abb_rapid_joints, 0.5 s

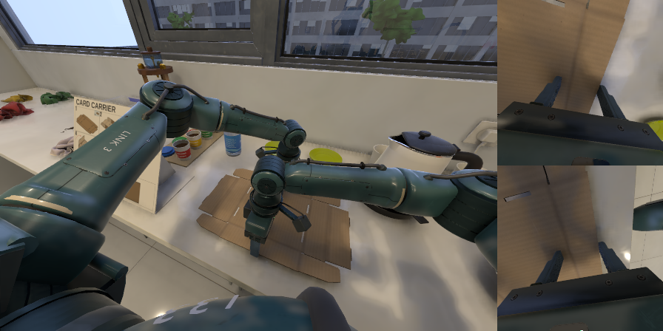R joints 86 3 -95 99 90 -85 10, 327 77 19, -9 1 -100, -99 6 9, 68. L joints 101 13 -117 75 103 -67 -36, 548 60 19, 10 0 -100, 99 -6 10, 68. Torso joints 248. Base. Head 20 38. Camera 110 30 438, 74 27 -62, 35 -94 0
T_ROB_R: MoveAbsJ [85.9,3.0,-94.6,99.3,90.0,-84.6,9.8], vmax, fine, tool0;
T_ROB_R: g_MoveTo 67.5;
T_ROB_L: MoveAbsJ [101.1,13.5,-117.1,74.7,103.0,-66.7,-36.2], vmax, fine, tool0;
T_ROB_L: g_MoveTo 68.1;
Set_torso [247.8];
Set_base [0.0,0.0,0.0];
Set_head [20.2,38.5];

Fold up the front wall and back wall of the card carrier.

T_ROB_R: MoveAbsJ [87.0,5.7,-95.2,101.2,90.8,-84.2,9.5], vmax, fine, tool0;
T_ROB_R: g_MoveTo 64.1;
T_ROB_L: MoveAbsJ [101.4,12.0,-117.0,76.6,102.4,-66.5,-33.3], vmax, fine, tool0;
T_ROB_L: g_MoveTo 63.9;
Set_base [-0.1,-0.1,0.0];
